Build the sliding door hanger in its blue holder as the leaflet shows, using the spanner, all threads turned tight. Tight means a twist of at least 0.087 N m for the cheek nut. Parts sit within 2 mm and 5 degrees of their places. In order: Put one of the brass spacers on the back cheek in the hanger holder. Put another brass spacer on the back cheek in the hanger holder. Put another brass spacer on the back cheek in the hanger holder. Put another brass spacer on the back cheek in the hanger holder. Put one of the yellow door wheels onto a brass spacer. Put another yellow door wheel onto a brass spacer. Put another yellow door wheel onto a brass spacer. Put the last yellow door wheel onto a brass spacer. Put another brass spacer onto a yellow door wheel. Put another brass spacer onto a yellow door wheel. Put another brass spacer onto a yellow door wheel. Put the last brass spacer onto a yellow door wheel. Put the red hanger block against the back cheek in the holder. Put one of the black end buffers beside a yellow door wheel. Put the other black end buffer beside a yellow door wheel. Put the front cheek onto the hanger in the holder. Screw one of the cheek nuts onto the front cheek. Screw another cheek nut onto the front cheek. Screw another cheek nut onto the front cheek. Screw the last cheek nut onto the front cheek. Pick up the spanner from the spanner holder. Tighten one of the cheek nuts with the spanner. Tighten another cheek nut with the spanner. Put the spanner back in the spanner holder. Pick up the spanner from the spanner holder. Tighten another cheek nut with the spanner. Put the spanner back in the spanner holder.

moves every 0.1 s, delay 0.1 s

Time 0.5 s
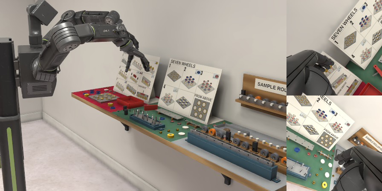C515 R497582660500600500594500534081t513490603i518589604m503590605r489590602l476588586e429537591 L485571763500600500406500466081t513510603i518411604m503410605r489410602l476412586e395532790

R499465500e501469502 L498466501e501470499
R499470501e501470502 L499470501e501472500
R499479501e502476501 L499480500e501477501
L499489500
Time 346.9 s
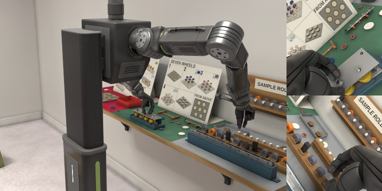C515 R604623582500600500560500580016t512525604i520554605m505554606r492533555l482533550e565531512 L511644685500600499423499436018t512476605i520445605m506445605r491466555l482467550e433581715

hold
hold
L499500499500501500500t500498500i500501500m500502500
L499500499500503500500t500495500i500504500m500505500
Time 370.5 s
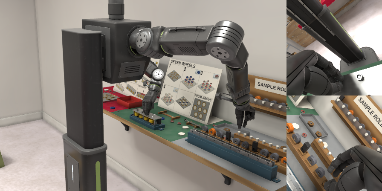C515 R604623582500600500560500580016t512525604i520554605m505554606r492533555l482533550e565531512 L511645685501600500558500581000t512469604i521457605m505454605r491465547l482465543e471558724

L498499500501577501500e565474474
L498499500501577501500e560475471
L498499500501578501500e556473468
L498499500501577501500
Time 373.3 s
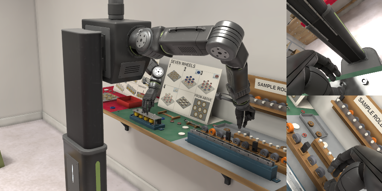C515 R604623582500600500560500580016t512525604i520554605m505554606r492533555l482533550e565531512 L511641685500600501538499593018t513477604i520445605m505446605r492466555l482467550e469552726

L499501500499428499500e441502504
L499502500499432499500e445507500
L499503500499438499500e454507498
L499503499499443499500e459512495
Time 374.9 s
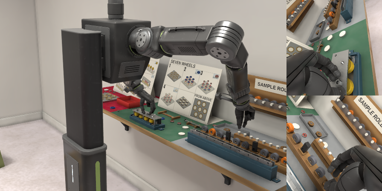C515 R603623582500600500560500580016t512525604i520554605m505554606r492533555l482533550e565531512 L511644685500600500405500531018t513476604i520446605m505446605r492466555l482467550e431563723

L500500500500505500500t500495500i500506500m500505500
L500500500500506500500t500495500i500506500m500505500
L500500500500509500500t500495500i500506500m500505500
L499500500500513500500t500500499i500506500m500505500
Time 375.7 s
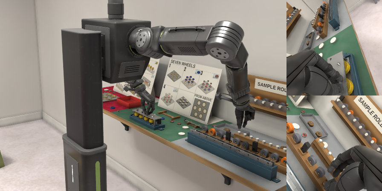C515 R604623582500600500560500580016t512525604i520554605m505554606r492533555l482533550e565531512 L511645685500600500417500556003t512471605i520457606m506454605r492466555l482467549e437559726

L499499501500552500500t502490497i500500499m499504498l501499498
L499499500499558499500i499504498m499505498r500500498l501499498
L499499498498565499500t500491497i498506497m499506497r500500498e540510499
L499499498498570499500t499492497i498507497r500500498l500500498
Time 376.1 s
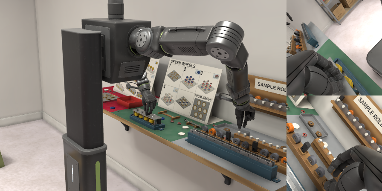C515 R604623582500600500560500580016t512525604i520554605m505554606r492533555l482533550e565531512 L511645686499600502458498591001t514468604i521454606m505454605r492466552l482466547e447556727

L499499498499574500500r500500498l500500498
L499498499499576500500r500500498e562506491
L499499499500576500500
L499499499500576501500t500490497i499504499r500499498l500499498e567492485
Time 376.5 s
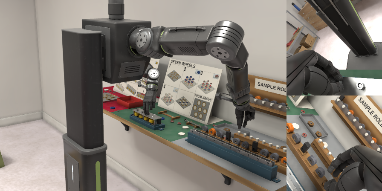C515 R604624582500600500560500580016t512525604i520554605m505554606r492533555l482533550e565531512 L511645685501600500532500595001t513469604i520455605m504455605r492466549l482466545e461559726

L499499499500576501500e570483481
L499499500501577501500t499490497m501503499e571475477
L499499500501577500500e567473473
L498499500501577500500i499504498m500502499r500499499e558475472
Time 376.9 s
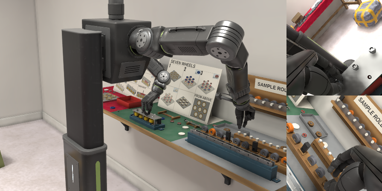C515 R604624582500600500560500580016t512525604i520554605m505554606r492533555l482533550e565531512 L511645685501600499590500543002t513470605i520455605m505455605r492465548l482465543e481555721

L498499500501577500500e555473468
L498499500501576500500
L498499500501559500500e534483475
L498499500501537501500
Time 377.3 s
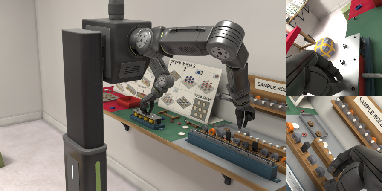C515 R604624582500600500560500580016t512525604i520554605m505554606r492533555l482533550e565531512 L511645685501600499594499465002t513469605i520455605m505455605r492464547l482465543e497547712

hold
hold
hold
hold
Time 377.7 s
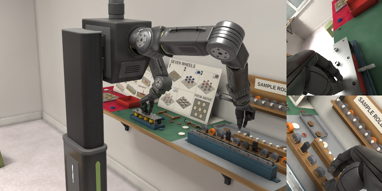C515 R604624582500600500560500580016t512525604i520554605m505554606r492533555l482533550e565531512 L511645685499600500584501445002t513470605i520456605m505455605r492464547l482465543e502545708

L498499500500499499500t499491497i499503499
L498499500500496499500t499496499i500501500m500501500
L498498500500492499500t500501500i500499500m500499500
L498497500500486499500t500501500i500499500
L498495500500477499500t500501500i500498500m500498500
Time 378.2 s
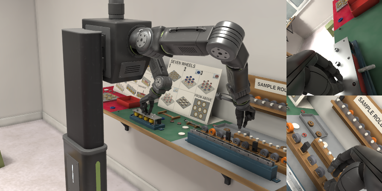C515 R604624582500600500560500580016t512525604i520554605m505554606r492533555l482533550e565531512 L511644685500600500585501448003t513471605i520455605m505454605r492464547l482465543e502545709

L498493500500465499500t500501500i500497500m500497500
L499492500499449500500t500504500i500495500m500495500e478503517
L499492499499435500500t500505499i500493500m500493500r500502502l500502502e469504522
L499494500499426500500t500503499i500494500r500502505l500501504e461506525
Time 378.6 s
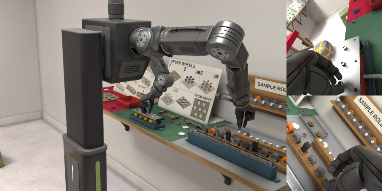C515 R604624582500600500560500580016t512525604i520554605m505554606r492533555l482533550e565531512 L510643685500600500597500476009t513473605i520452605m505451605r492464547l482465543e498545712

L499497500500421500500r500501504e453507527
L499499500500419500500i500498500m501499500r500500503l500500502e441516528
L500499500499418500500r500500502l501501503e429522527
L499499501499418500500
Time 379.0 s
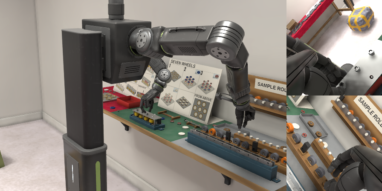C515 R604624582500600500560500580016t512525604i520554605m505554606r492533555l482533550e565531512 L511641685500600501585500552018t513476604i520446605m505446605r492466551l482466546e485547720

L499499502499418500500r500500502
L498500501500418500500l500500501
L499501501500419499500r500500502l500500501
L499502500499425499500l500500501e438504503
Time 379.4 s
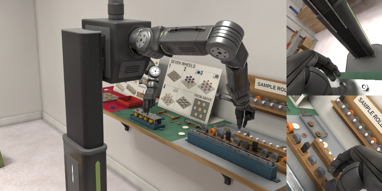C515 R604623582500600500560500580016t512525604i520554605m505554606r492533555l482533550e565531512 L511641685499600501516499599018t513476604i520446605m506446605r492466554l482467549e464552727

L499503500499432498500e447504500
L499504499499438498500e456508497
L500504498499443498500e456518493
L500504496498445498500e453530487
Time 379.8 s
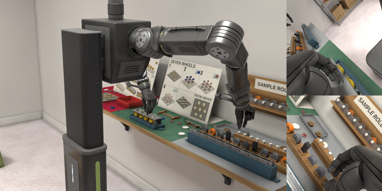C515 R603623582500600500560500580016t512525604i520554605m505554606r492533555l482533550e565531512 L510643686498600502445498583018t513476604i520446605m506446605r492466555l482467550e447553728

L500503497499449498500e454536483
L500501500500462497500
L500500502501476497500
hold
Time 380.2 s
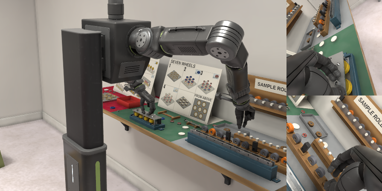C515 R603623582500600500560500580016t512525604i520554605m505554606r492533555l482533550e565531512 L510645685498600500410498544018t513476604i520446605m506446605r492466555l482467550e434562724

hold
L500499500500499499500
hold
L499499499
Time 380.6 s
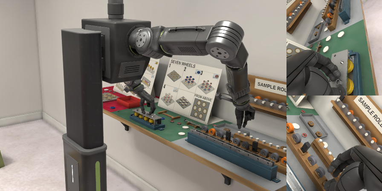C515 R604623582500600500560500580016t512525604i520554605m505554606r492533555l482533550e565531512 L511644686500600500406500535018t513476604i520446605m506446605r492466555l482467550e432563723

hold
hold
L499500499
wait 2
L499500499500501500500t500498500i500502500m500502500
L499500499500503500500t500496500i500504500m500505500
L499500499500504500500
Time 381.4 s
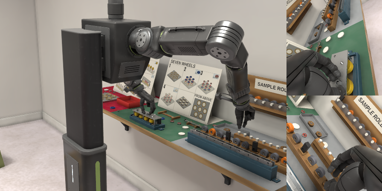C515 R603623582500600500560500580016t512525604i520554605m505554606r492533555l482533550e565531512 L511644685500600500406500535016t513475604i520447605m506447605r492466555l482467550e431563723

L500500500500506500500t500497500i500504500m500505500
L500500500500509500500t500497500i500504500m500505500
L499500500500513500500t500497500i500504500m500505500
L499500499500522500500t500499500i500505500m499500500
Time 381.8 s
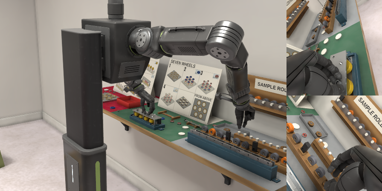C515 R604623582500600500560500580016t512525604i520554605m505554606r492533555l482533550e565531512 L511645685500600500409500542007t513472604i520452605m506452606r492466555l482467550e433563724

L499500499500531500500t500502500i500505500
L499500500500540500500i500505500m500499499
L499499501500547500500t500495499i499501499m500504499
L500499500500555500500t501490498i499501499m500506498r500500498l500500498
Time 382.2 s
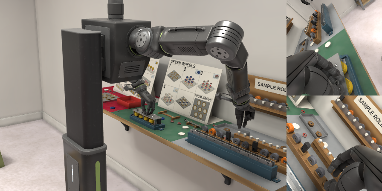C515 R604623582500600500560500580016t512525604i520554605m505554606r492533555l482533550e565531512 L511645685500600500427499568006t513473604i521457606m505452605r492466555l482467550e439558726

L500499500499562500500t501490497i498502498m500507498
L500499499499570499500t500491497i499504498r500500497l501500498
L500499499498576500500l501499498e555510496
L499499499498580500500i499505498r500500498
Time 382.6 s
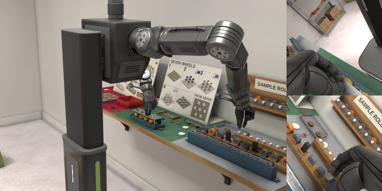C515 R603623582500600500560500580016t512525604i520554605m505554606r492533555l482533550e565531512 L511645685500600501482499598002t515469604i520455605m505454605r492466552l483467548e450558727

L499499499499581501500t497492497i499504498r500500498l500500498e566502490
L500499499500582501500e572492486
L500499499500582501500i499502499r499500498l500500498e576481482
L500499500501582501500e577473477
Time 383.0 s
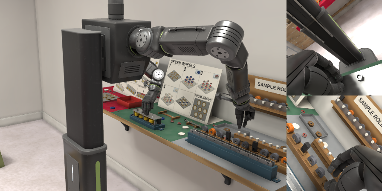C515 R604623582500600500560500580016t512525604i520554605m505554606r492533555l482533550e565531512 L511645685501600500562500579002t515470604i520456604m505455605r492466550l483467546e468560724

L500499500501582501500r500499498l500499498e574469472
L499499500501582501500e566471469
L499499500501581501500
L499499499501563501500e538484476
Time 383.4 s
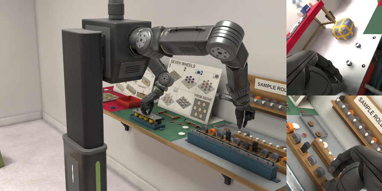C515 R604624582500600500560500580016t512525604i520554605m505554606r492533555l482533550e565531512 L511645685501600499600499505003t515470604i520455605m505455605r492465548l482466544e490551717

L499499499501540500500t496491497r499499499l500499499
hold
Lt497493498m500502499
Lt497494498i499503499r500499500
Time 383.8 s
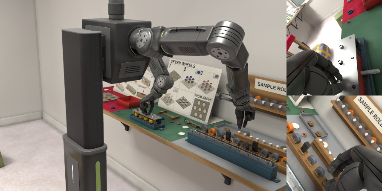C515 R604624582500600500560500580016t512525604i520554605m505554606r492533555l482533550e565531512 L511645685500600500592500462003t513470604i520454605m505455605r491465547l482465543e499547711

Ll500500501
hold
Lt499494498
L498500500
L498500501
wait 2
L498499501t500496499i500502499m500501499
L498498501t500499500i500501500m500501500
